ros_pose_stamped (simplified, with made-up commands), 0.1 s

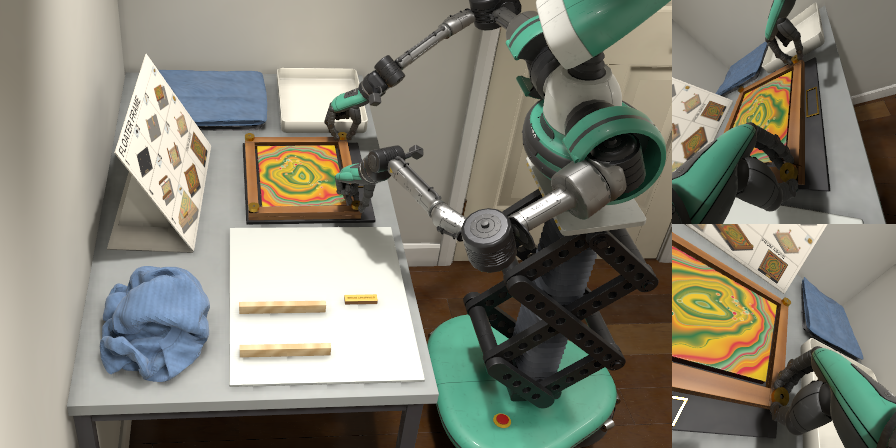R 482 -379 48, -1 0 -100, 95 -31 -1, 17, tips 16 30 124, 24 60 125, 7 63 126, -10 40 59, -21 40 53. L 484 -87 48, 0 0 -100, -45 89 0, 18, tips 15 -29 124, 24 -62 126, 6 -62 125, -9 -40 58, -21 -40 53. Base. Camera 820 1509 1300, -14 -76 -63, -99 12 7
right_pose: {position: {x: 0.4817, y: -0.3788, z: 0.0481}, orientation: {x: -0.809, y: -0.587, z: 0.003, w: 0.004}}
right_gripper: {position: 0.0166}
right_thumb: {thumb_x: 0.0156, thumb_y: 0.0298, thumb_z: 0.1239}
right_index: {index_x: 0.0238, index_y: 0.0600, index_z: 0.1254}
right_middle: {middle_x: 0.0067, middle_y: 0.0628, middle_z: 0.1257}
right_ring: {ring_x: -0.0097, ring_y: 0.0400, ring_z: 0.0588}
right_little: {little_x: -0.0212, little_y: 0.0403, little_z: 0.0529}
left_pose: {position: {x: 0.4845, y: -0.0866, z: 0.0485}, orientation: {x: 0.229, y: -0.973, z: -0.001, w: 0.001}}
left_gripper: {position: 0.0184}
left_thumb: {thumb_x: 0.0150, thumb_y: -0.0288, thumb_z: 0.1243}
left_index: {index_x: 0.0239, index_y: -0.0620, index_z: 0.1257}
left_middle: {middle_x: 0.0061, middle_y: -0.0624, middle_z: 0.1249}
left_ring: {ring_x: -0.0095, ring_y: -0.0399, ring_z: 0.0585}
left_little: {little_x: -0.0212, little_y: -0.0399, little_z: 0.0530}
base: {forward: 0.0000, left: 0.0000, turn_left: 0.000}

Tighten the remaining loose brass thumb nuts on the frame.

right_pose: {position: {x: 0.4819, y: -0.3789, z: 0.0487}, orientation: {x: -0.908, y: -0.418, z: 0.005, w: 0.002}}
right_gripper: {position: 0.0015}
right_thumb: {thumb_x: 0.0169, thumb_y: 0.0435, thumb_z: 0.1198}
right_index: {index_x: 0.0230, index_y: 0.0530, index_z: 0.1225}
right_middle: {middle_x: 0.0061, middle_y: 0.0527, middle_z: 0.1216}
right_ring: {ring_x: -0.0098, ring_y: 0.0410, ring_z: 0.0574}
right_little: {little_x: -0.0212, little_y: 0.0413, little_z: 0.0509}
left_pose: {position: {x: 0.4850, y: -0.0857, z: 0.0481}, orientation: {x: 0.040, y: -0.999, z: -0.001, w: 0.001}}
left_gripper: {position: 0.0035}
left_thumb: {thumb_x: 0.0160, thumb_y: -0.0438, thumb_z: 0.1203}
left_index: {index_x: 0.0229, index_y: -0.0540, index_z: 0.1227}
left_middle: {middle_x: 0.0061, middle_y: -0.0564, middle_z: 0.1219}
left_ring: {ring_x: -0.0095, ring_y: -0.0407, ring_z: 0.0569}
left_little: {little_x: -0.0211, little_y: -0.0406, little_z: 0.0523}
base: {forward: -0.0001, left: 0.0000, turn_left: 0.000}
